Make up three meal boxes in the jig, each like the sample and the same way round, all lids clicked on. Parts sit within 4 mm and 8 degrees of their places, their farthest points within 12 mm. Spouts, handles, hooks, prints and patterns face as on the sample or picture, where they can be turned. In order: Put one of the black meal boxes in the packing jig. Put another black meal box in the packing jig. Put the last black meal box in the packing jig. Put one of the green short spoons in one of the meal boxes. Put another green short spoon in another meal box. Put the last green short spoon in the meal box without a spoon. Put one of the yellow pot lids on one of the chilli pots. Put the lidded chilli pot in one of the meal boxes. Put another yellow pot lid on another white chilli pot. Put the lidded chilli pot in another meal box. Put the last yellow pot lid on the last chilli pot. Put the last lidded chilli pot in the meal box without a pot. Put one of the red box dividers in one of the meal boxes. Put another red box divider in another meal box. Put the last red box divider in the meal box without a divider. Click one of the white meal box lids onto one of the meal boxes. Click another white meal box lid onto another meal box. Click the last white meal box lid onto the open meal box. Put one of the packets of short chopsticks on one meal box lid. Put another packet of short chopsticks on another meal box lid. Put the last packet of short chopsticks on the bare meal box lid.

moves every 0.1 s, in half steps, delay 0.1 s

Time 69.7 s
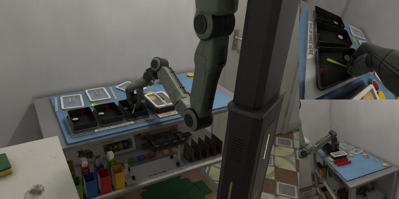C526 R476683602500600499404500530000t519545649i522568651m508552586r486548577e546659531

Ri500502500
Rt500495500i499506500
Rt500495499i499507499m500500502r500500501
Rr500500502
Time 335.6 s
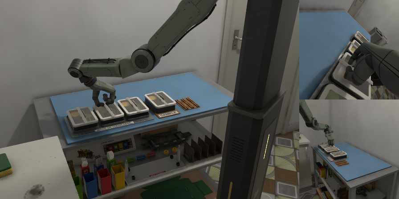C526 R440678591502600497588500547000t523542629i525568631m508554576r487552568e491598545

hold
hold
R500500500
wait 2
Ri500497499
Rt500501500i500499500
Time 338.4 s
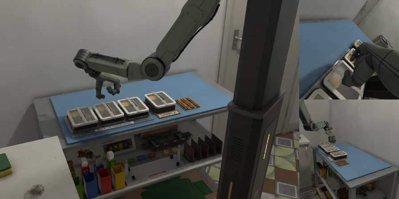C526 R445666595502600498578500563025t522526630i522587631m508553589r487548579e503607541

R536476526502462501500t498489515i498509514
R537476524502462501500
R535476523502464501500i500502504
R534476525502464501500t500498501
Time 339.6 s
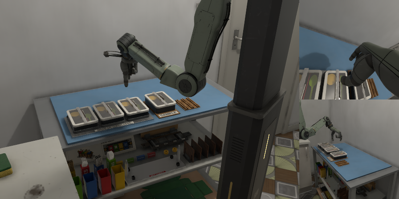C526 R468650611501600500503500600046t520511648i519600649m508553589r487548579e537619532

R512492507502488501500
R503496502500496500500
hold
hold
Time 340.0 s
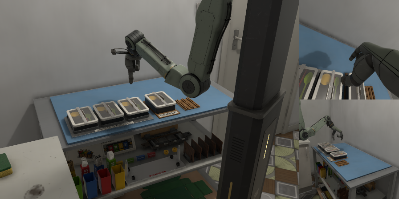C526 R471647613500600500491500600046t519511647i519600649m508553589r487548579e540620532

R500502500
hold
R501502498
R501502498
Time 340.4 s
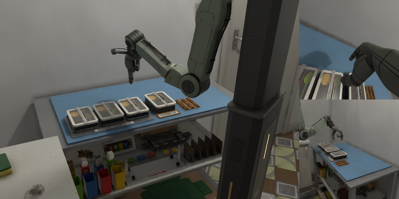C526 R471648613500600500491500600046t519511647i519600649m508553589r487548579e540620531

hold
hold
hold
hold
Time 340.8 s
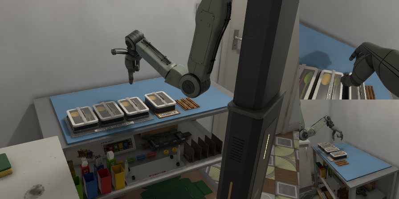C526 R471648613500600500491500600046t519511647i519600649m508553589r487548579e540620531

hold
hold
hold
hold
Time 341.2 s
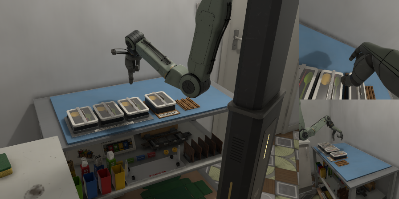C526 R471648613500600500491500600046t519511647i519600649m508553589r487548579e540620531

done
